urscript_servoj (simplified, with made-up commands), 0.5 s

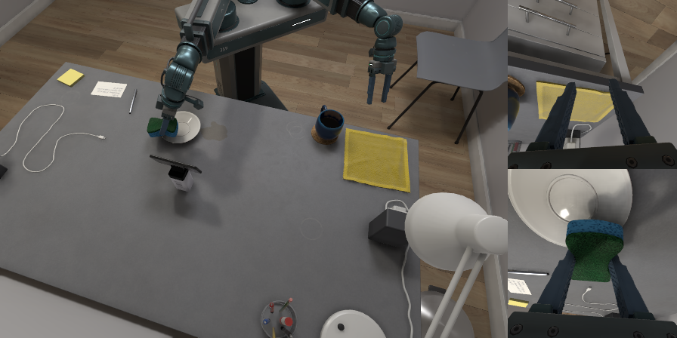R joints 38 22 22 -26 -86 82, 347 -538 65, -22 -39 -90, 87 -49 0, 43. L joints 7 21 31 14 -63 -28, 613 187 73, 48 -16 -87, 31 95 0, 45. Torso joints 540. Camera 1002 -544 796, -42 24 -87, 48 88 0
right: servoj([0.6704, 0.022, 0.022, -0.4542, -1.5020, 1.4232])
right: rq_move(119)
left: servoj([0.1226, 0.021, 0.031, 0.2457, -1.1003, -0.4972])
left: rq_move(112)
set_torso([0.540])

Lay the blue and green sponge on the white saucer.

right: servoj([0.5732, 0.012, 0.012, -0.4572, -1.6052, 1.6163])
right: rq_move(126)
